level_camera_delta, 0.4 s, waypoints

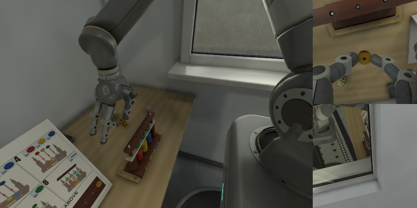R -152 348 394, -1 100 0, -61 0 -80, 21, tips 0 -24 176, 30 99 175, 0 20 178, -30 99 175. Base. Camera 511, -3 59 81, 100 5 0

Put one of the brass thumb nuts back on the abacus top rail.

R519458443500438499485t500507498i500500500m500489496r500500500 B500500500
